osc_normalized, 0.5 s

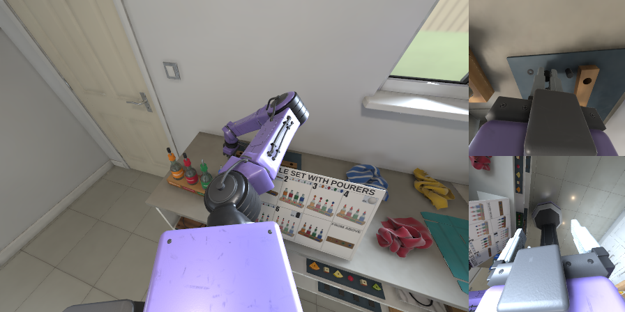R 483 -72 433, 0 0 -100, 0 -100 0, 94. L 96 683 45, 0 0 -100, 61 79 0, 13. Base. Head 85 46. Camera 57 82 702, 6 69 -72, 100 -9 0

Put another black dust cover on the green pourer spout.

[0.000, 0.000, 0.000, 0.000, 0.000, 0.000, -1.00, -0.253, -0.294, 0.611, -0.006, 0.003, 0.152, 1.00, 0.000, 0.000, 0.000, 0.000, 0.000]
